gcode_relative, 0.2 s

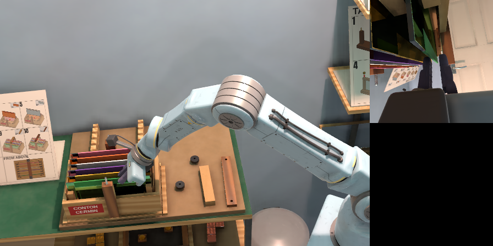R 718 119 165, 57 35 -75, -54 84 -1, 13. Base. Camera 40 873 1218, 39 -64 -66, -88 -46 -7

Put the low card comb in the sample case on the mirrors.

G91 G1 X-21.1 Y-13.0 Z11.5 A-11.1 B1.2 C9.5 S50.0
